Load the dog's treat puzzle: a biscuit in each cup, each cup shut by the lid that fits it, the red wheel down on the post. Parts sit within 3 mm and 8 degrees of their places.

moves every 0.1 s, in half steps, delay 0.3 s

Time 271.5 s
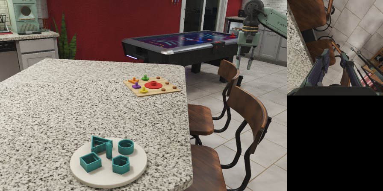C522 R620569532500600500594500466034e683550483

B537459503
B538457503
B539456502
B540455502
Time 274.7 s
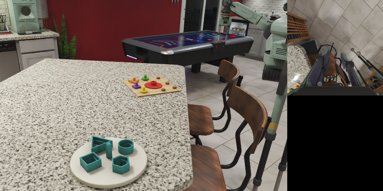C522 R649569709500600500596500471034e715550664

B512486501
B510489501
B508492500
B506494500
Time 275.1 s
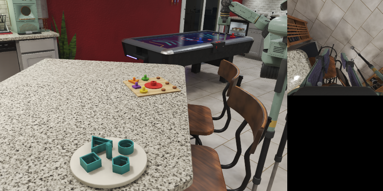C522 R650570719500600500596500471034e716550673

B503496500
hold
hold
hold
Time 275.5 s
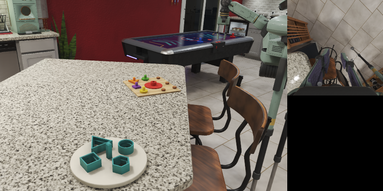C522 R651570723500600500596500471034e716550677

hold
hold
hold
B500498502
B501496505
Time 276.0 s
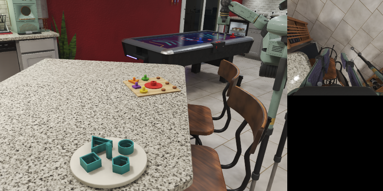C522 R651570722500600500596500471034e717550677

B502494508
B503492510
B503489513
B503487515
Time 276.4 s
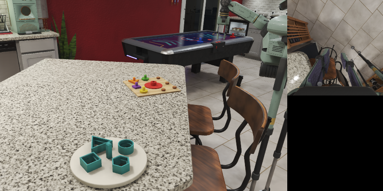C522 R649570722500600500596500472034e716550678

B504486517
B505484519
B505482522
B506480524
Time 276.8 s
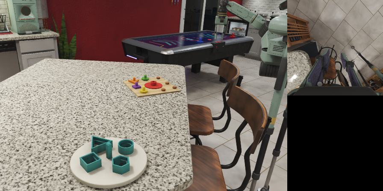C522 R646569723500600500597500477034e714550682

B506478526
B507477528
B507475530
B508473532
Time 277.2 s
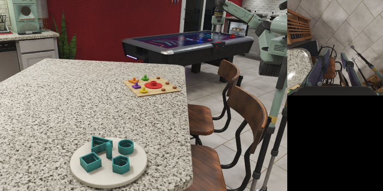C522 R639570725500600500599500484034e710550688

B508472534
B509470537
B510469538
B510467540
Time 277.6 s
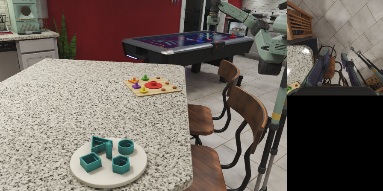C522 R630569725500600500600500493034e704550695

B510466541
B511463544
B512463545
B512462547
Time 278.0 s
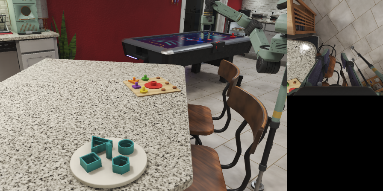C522 R620570725500600500600500504034e699550702

B513460548
B512460548
B513460549
B513458552
